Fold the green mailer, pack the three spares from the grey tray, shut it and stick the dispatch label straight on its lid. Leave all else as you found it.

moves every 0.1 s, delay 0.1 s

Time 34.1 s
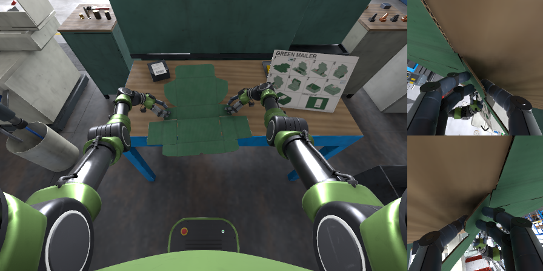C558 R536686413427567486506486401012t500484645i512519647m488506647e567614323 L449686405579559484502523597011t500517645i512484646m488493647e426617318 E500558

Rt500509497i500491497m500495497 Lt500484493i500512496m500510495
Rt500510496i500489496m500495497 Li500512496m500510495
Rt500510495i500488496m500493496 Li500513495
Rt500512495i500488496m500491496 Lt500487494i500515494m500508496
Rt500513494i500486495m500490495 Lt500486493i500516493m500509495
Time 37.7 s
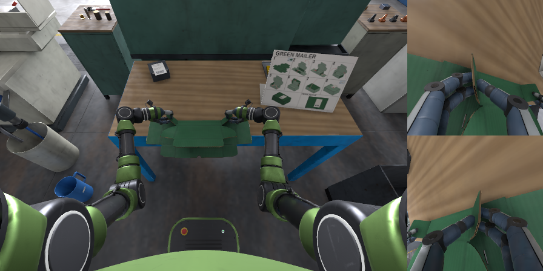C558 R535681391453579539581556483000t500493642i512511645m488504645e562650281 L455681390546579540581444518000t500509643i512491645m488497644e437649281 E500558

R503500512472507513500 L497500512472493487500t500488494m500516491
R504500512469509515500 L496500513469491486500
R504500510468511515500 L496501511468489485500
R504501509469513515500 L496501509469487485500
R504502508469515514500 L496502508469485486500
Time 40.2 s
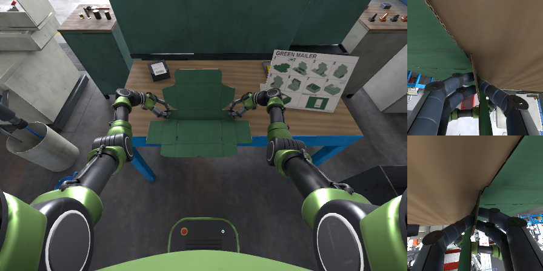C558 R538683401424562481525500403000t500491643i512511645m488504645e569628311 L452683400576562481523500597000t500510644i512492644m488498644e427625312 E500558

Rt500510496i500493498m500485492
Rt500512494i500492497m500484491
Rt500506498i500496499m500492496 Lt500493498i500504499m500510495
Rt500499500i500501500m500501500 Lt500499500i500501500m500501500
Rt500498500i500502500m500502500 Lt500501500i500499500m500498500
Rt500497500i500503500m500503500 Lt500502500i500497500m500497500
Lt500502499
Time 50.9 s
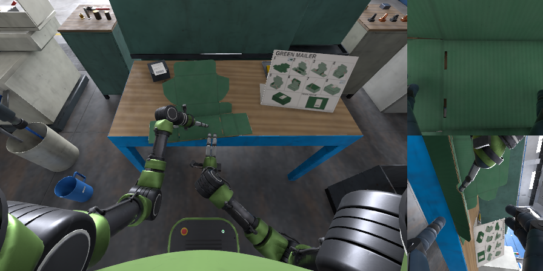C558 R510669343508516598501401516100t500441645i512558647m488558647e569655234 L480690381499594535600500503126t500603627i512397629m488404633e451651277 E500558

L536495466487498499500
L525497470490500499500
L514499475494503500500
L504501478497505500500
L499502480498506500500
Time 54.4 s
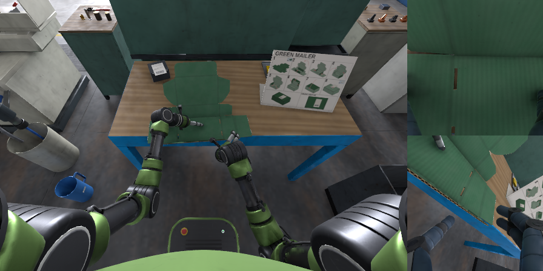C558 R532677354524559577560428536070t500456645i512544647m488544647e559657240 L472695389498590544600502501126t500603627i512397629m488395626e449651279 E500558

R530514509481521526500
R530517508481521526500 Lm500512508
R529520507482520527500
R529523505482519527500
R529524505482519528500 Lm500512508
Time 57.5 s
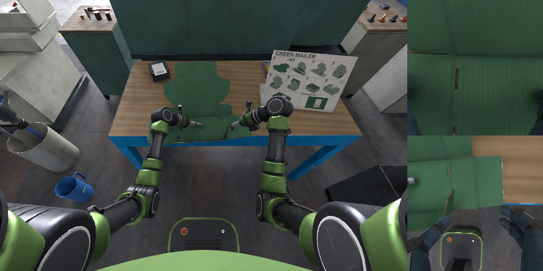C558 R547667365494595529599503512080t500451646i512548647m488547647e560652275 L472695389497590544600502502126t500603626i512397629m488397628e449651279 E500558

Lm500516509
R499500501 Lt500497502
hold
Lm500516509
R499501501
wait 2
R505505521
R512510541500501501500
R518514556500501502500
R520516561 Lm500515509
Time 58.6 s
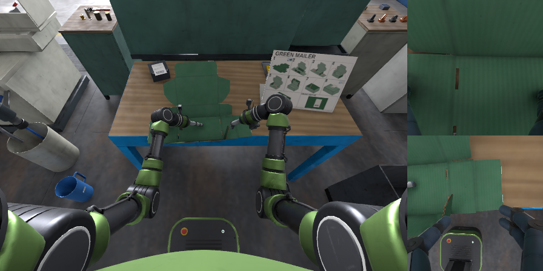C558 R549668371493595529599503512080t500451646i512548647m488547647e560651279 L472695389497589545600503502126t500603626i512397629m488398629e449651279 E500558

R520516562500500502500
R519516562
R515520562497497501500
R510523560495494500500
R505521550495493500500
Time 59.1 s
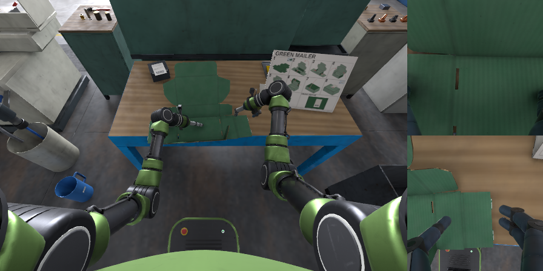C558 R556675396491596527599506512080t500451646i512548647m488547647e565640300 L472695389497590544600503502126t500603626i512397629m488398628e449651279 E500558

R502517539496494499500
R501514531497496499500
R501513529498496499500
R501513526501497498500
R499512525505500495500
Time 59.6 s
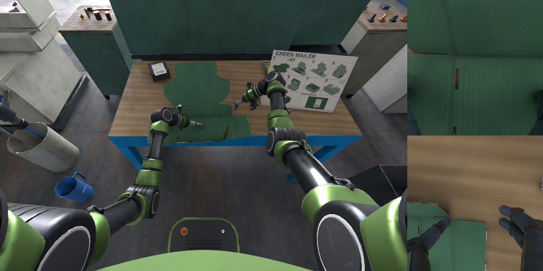C558 R558682411489597520598507519080t500451646i512548647m488547647e568619321 L472695389497590544600503502126t500603627i512397629m488398628e449651278 E500558

R498512523509502493500
R497512523512503492500
R492512520511503492500
R479512514507502492500
R474507504501501495500 Lm500515510
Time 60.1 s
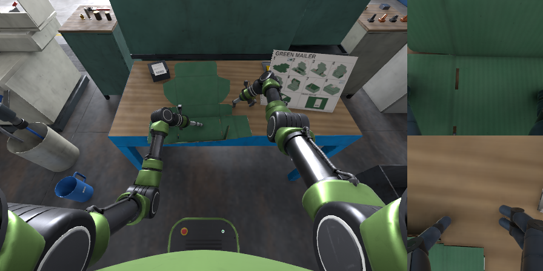C558 R558688423498595531598497518080t500451646i512548647m488547647e566611326 L472695389497590544600503502126t500603627i512397629m488398628e449651278 E500558

R480501493496499499500
R490496484492497503500
R498494480489496505500 Lt500497502
R500492478490496507500
R499490476495498508500
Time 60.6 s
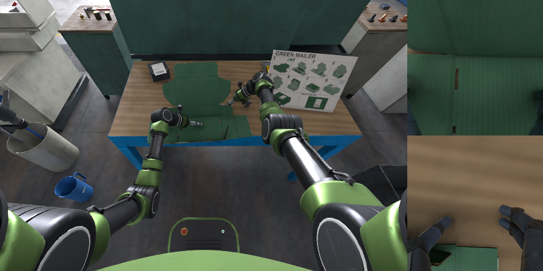C558 R551688420498597526598496520079t500451646i512548647m488547647e563612326 L472695389497590544600502502126t500603627i512397629m488397628e449651278 E500558

R496490473499500509500 Lm500517511
R491490469503501509500
R483489466506504508500
R475490464508506507500
R466491466510509504500
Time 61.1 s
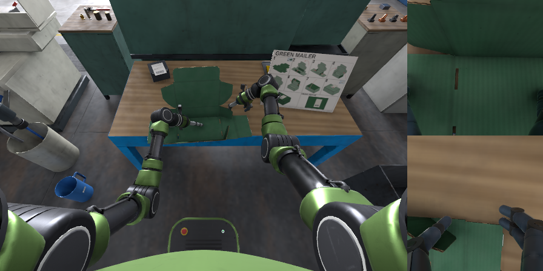C558 R549684409487596525598508520079t500451646i512548647m488547647e564628313 L472695389497590544600502502126t500603627i512397629m488397628e448651278 E500558

R460494472512511500500t500499500 Lt500498502m500518511
R455499479513513497500
R454504488513514495500t500498500
R458510497513513495500t500498499
R473509501509508496500
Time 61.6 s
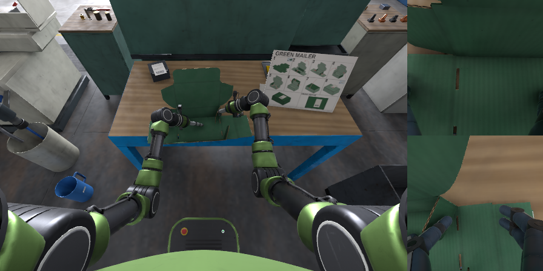C558 R534682399492590542600506505078t500452646i512548647m488547647e556645292 L471695389496590544600503502126t500605625i512397629m488398629e449651279 E500558

R500503497501501499500 Lt500495504
R525497496493494501500
R542495500488489502500 Lt500494505
R546495509486487503500 Lm500516510
R545493519486486504500
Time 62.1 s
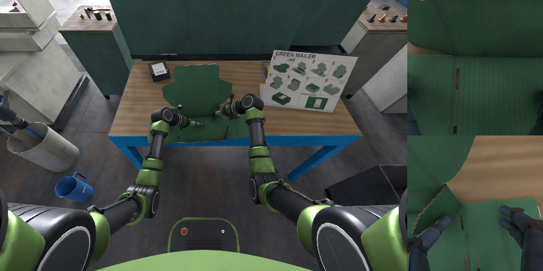C558 R534683398494590542600504504081t500450645i512548647m488547647e556646290 L472695389497590544600503502126t500604626i512397629m488398629e449651279 E500558

R537493520489488504500t500501501
R524494515
hold
Lt500494505
R500499501
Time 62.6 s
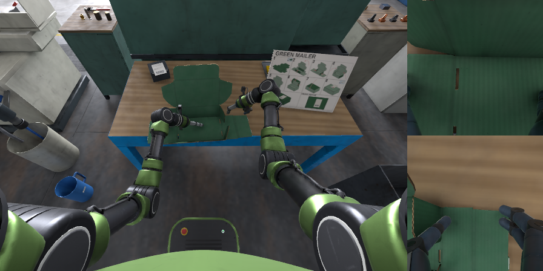C558 R547681403485595528598510518080t500451646i512548647m488547647e563636305 L471695389497590544600503502126t500604626i512397629m488398628e448651278 E500558

hold
hold
L501508497
L501500497t500493505
L501492498
L503485496m500515510
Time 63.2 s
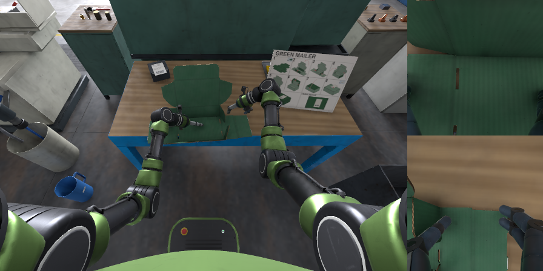C558 R548681403485595528598510518080t500451646i512548647m488547647e563635305 L472694388497590544600503502126t500602627i512397629m488399629e449651278 E500558

L514485486497500497500t500498502
L527488473493500498500t500504498m500505504
L536492464489499499500t500505496m500493496
L540495461487499499500t500505496m500487492
L541496460487499499500m500488491
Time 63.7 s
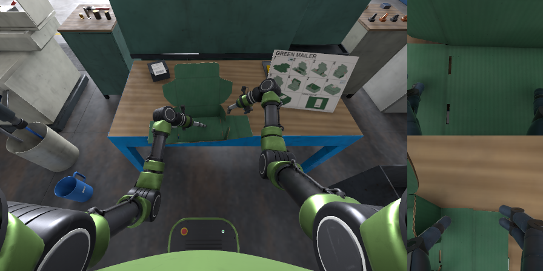C558 R548681402485595528598510518080t500451646i512548647m488547647e563636304 L479690381499593538600500501126t500600629i512397629m488410638e450652275 E500558

L541497460487499499500m500492494
L531499464490501500500
L519501470493503500500
L507503474496506500500
L501504478498507500500
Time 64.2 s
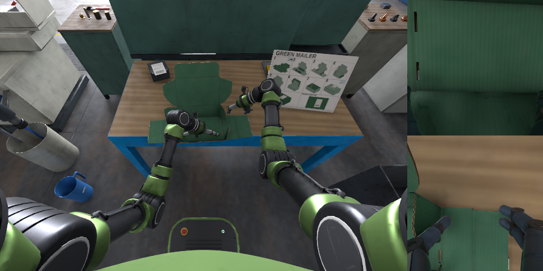C558 R548681402485595528598510518080t500451646i512548647m488547647e563636304 L493689366499597523600500501126t500603627i512397629m488397629e453653271 E500558

L498503484
hold
hold
hold
hold
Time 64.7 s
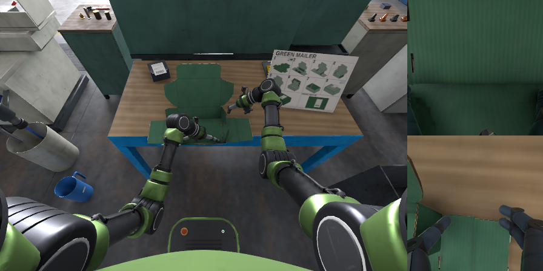C558 R548681403485595528598510518080t500451646i512548647m488547647e563636304 L494690360501598521600500495126t500603627i512397629m488397629e453654267 E500558

hold
hold
L499501499
Lt500499500
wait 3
Lt500504497
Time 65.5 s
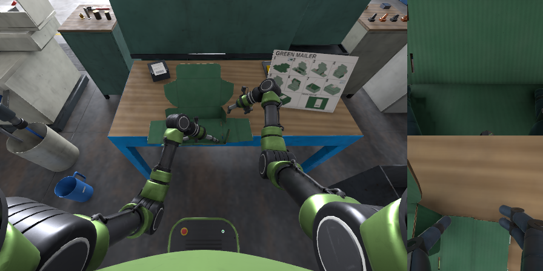C558 R548681403485595528598510518080t500451646i512548647m488547647e563636304 L493690360501598521600500495126t500600629i512397629m488397629e452654267 E500558

hold
L499498504t500505496
L498495514t500502498
L492494526502500500500t500500499
L482497535507498500500t500499501
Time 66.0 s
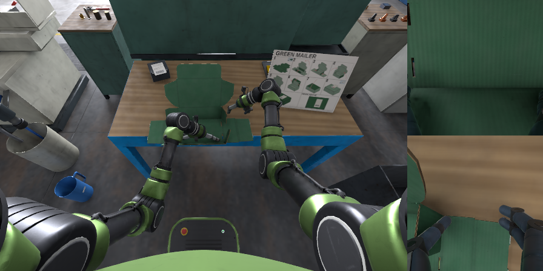C558 R548681403485595528598510518080t500451646i512548647m488547647e563636304 L493690363501598521600500495126t500604626i512397629m488397629e453653269 E500558

L472500539511497499500
L465502540513495499500
L463502541514495500500
L462503541514495500500
L468505535513496500500
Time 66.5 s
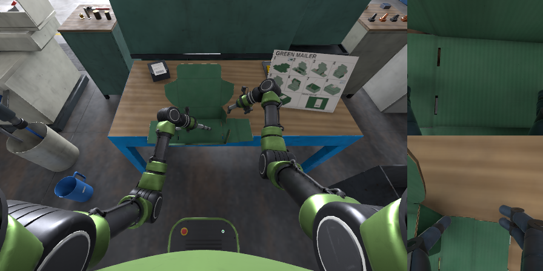C558 R548681402485595528598510518080t500451646i512548647m488547647e563636304 L481690379500594535600500500126t500603627i512397629m488397629e451652274 E500558

L479509522
L490512510
L497515502
L499516499501499501500
L499518498
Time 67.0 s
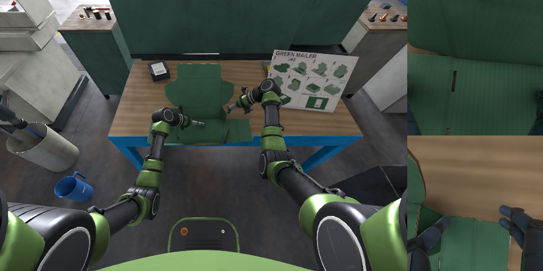C558 R548681402485595528598510518080t500451646i512548647m488547647e563636304 L474694387499590544600500503126t500603627i512397629m488396627e449651276 E500558

L499518498m500503502
Lt500499501m500504503
L499516497m500505504
L499516497t500497502m500505504
Lm500506504
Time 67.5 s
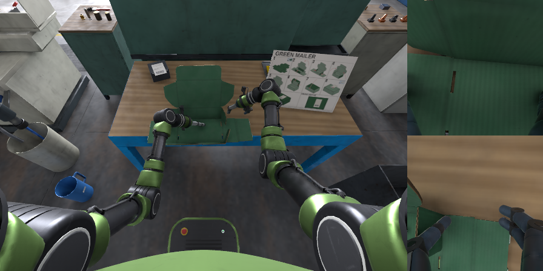C558 R548681403485595528598510518080t500451646i512548647m488547647e563636305 L474695389496589545600502504126t500605625i512397629m488395626e449651278 E500558

Lt500497503m500506505
R501500498 Lm500507505
R513500485504504498500 Lt500497502
R528499469509509497500 Lm500508506
R540499455513513496500 L499516497499500497500t500495504m500508506
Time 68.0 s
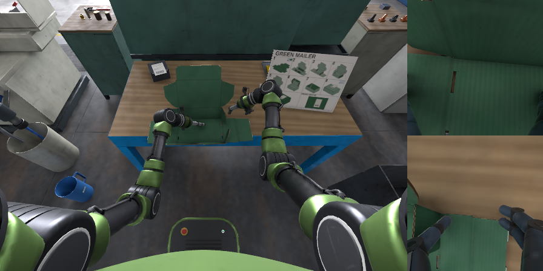C558 R550681401487594531598508516080t500451646i512548647m488547647e563637304 L474695389496589545600502504126t500605625i512397629m488395627e449651278 E500558

R545498449514515495500 Lm500509506
R546499448515516495500
R546502449516516494500 Lt500496503m500510507
R544510451520517493500 Lm500511507
R542520454524517491500
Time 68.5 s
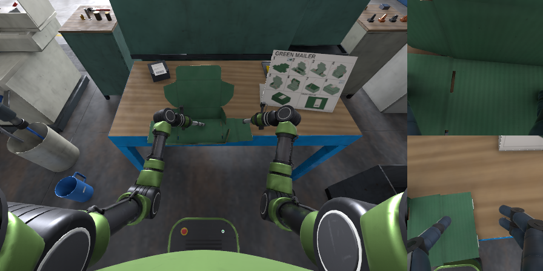C558 R569681381502585552600501495080t500451646i512548647m488547647e563652275 L474695389497589545600502504126t500604626i512397629m488395627e449651279 E500558

R540528457527518490500
R537532460528518490500 Lm500512507
R525542468529518489500 Lm500512508
R511550477528517489500
R499544485520513491500 Lt500495504
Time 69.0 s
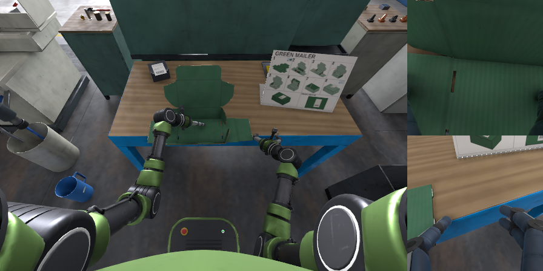C558 R584691367526557578595496470081t500450645i512548647m488547647e554657242 L474695389496589545600502504126t500604626i512397629m488396627e449651279 E500558

R491541488508509493500 Lm500512508
R482537492t500505501 Lm500512507
R473534494t500506501
R465533495491499494500
R501503504499500500500t500500501 L501503504499500500500
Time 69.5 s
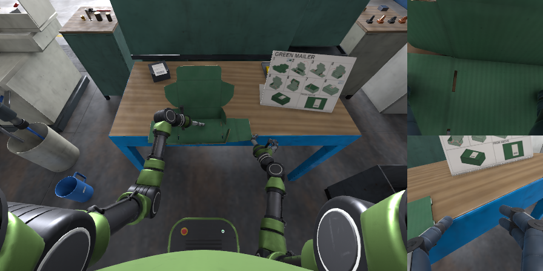C558 R582693366539538584590504457075t500456645i512548647m488547647e552656232 L474695390496589545600503504126t500603627i512397629m488398628e450651281 E500558

Rt500494501 Lm500511507
R514500505t500493501
Rt500497500
Lm500506504
Lt500497502
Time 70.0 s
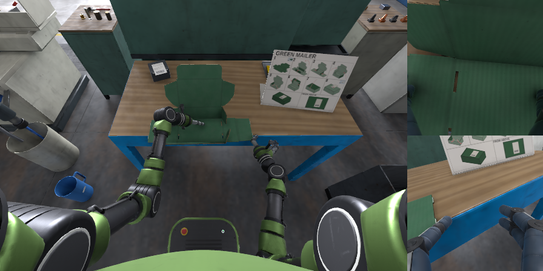C558 R582693364537539584591505458079t500452646i512548647m488547647e551655229 L474694390495590544600503504126t500602628i512397629m488401631e450651279 E500558

R502501506t500498500 L501506500m500505503
R503498502494499498500 L500509500m500504503
R505496497488497498500 L500512500t500499501m500503502
R506494492483495497500 L500515500t500500501m500503502
R505496487482495497500t500501500 L500517500t500501500m500503502
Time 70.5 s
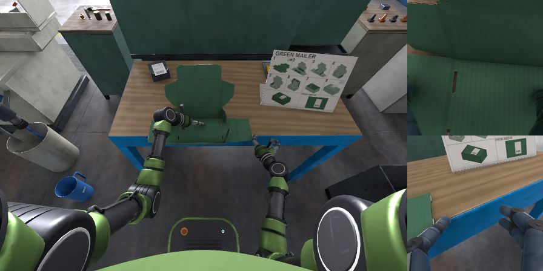C558 R583692363535544582592499461081t500450645i512548647m488547647e551655230 L474694390496589545600503503126t500601628i512397629m488400630e450651279 E500558

R505506489489498497500 L500517499m500503502
R504518494498501497500 L500517499m500502502
R503527498505503496500t500501500 Lt500498501
R502529499508504496500 Lm500502501
R502522499 Lm500502502
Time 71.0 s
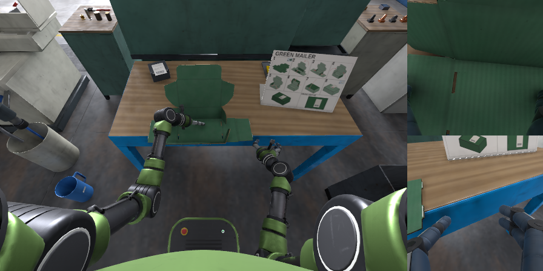C558 R585696360536550579592492463080t500450645i512548647m488547647e550655231 L474695390495589545600503504126t500603627i512397629m488399629e450651280 E500558

hold
Lt500498501m500502502
hold
Lt500499500
Lt500501499
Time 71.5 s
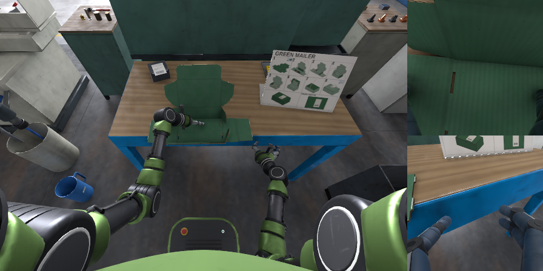C558 R586701359539545580591492460080t500451645i512548647m488547647e550655230 L474695390497589545600502503126t500601628i512397629m488397628e449651280 E500558

R497501502
R494501503501500501500 Lt500502498
R491502505 Lm500505504
R489502506501500502500 Lt500502498
R485501505
R478500504501500501500 Lt500502498
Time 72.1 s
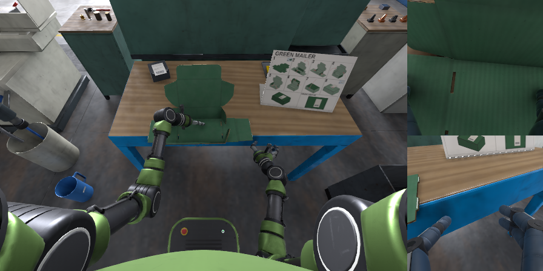C558 R584701360539545580591493460080t500451645i512548647m488547647e550655230 L474695390497589545600502503126t500602628i512397629m488397628e449651280 E500558

R472499502501501500500 Lt500502498
R469499501502501499500
R474491502501500500500 Lt500502498
R487477502501497501500
R496463506500491503500
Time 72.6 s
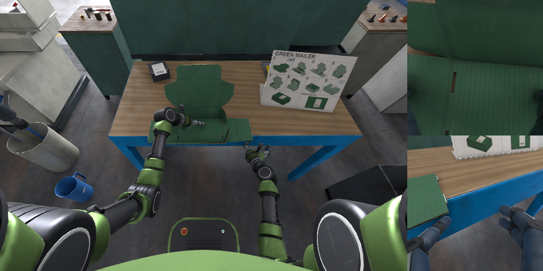C558 R573700361539544581591494459080t500451645i512548647m488547647e553655227 L474695390496589545600503504126t500603627i512397629m488398629e449651280 E500558

R500457510498485506500 Lt500502498
R498456515496479508500
R495457520493475510500
R491459523490472511500
R484461524488472511500
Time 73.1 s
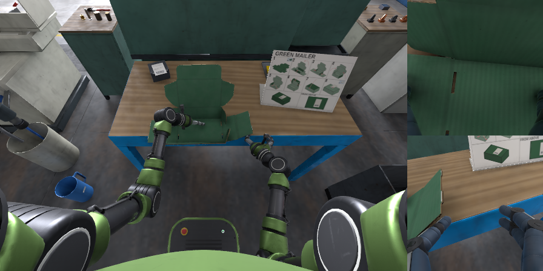C558 R571684365518549585598501479079t500451645i512548647m488547647e552656232 L474695390496589545600503504126t500603627i512397629m488398629e450651280 E500558

R478464523487474510500
R472466522487477509500
R467469521488481507500
R463472520489485505500
R459476517490490503500 Lm500503502
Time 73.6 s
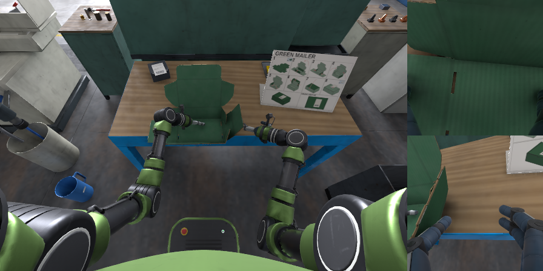C558 R561669373481562576598514513079t500451645i512548647m488547647e559656255 L474695390496589545600503504126t500603627i512397629m488398629e449651279 E500558

R455481515491495501500
R453485514492499498500t500501500i500499500m500499500
R452490513494502496500
R452497513496504494500t500502500 Lm500502502
R453507512498506493500t500509500i500493500m500493500
